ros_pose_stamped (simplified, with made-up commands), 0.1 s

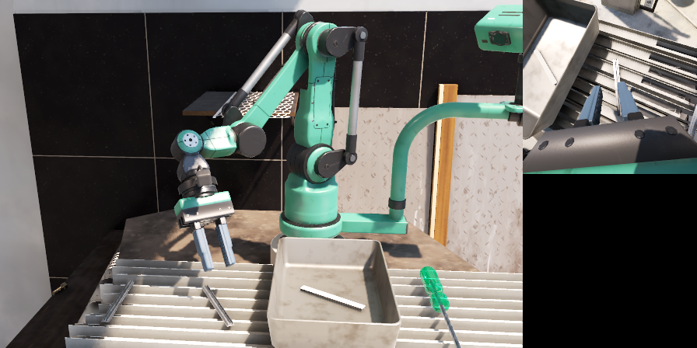R 220 -129 1029, 51 33 -79, 54 -84 0, 22. Camera 916 1 1378, -95 -9 -30, -9 100 -1
pose: {position: {x: 0.2202, y: -0.1295, z: 1.0292}, orientation: {x: -0.908, y: -0.268, z: -0.310, w: 0.091}}
gripper: {position: 0.0220}

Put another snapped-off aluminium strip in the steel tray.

pose: {position: {x: 0.2230, y: -0.1379, z: 1.0063}, orientation: {x: -0.915, y: -0.248, z: -0.308, w: 0.084}}
